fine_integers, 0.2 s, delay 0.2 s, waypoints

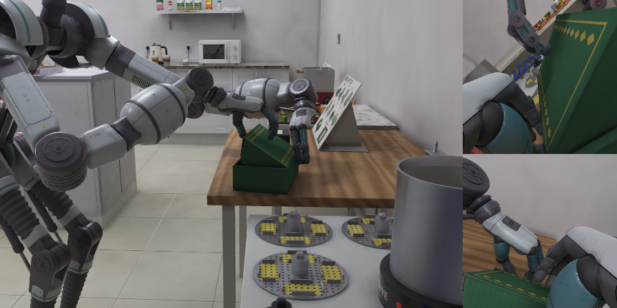R 801 45 197, 29 32 -90, 95 1 31, 57, tips 23 12 153, 30 89 154, 6 89 154. L 922 104 114, 16 -24 -96, -7 96 -25, 13, tips 21 -42 153, 30 -75 155, 6 -75 154. Base. Camera 1109 -1326 492, -27 93 -25, 96 28 -1
80087,4540,19681,-20939,-22209,-6992,5705,2260,1176,15324,2977,8943,15420,618,8900,15401,92248,10358,11357,-1299,29610,-3746,1319,2093,-4180,15286,2972,-7536,15455,581,-7542,15421,0,0,0

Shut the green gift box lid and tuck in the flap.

79839,4676,18681,-22106,-23455,-8003,2179,2259,4141,14930,2975,7616,15177,617,8351,15204,92130,10299,11314,-1231,29611,-3809,1407,2112,-4147,15288,3026,-7507,15448,581,-7642,15421,51,-20,0
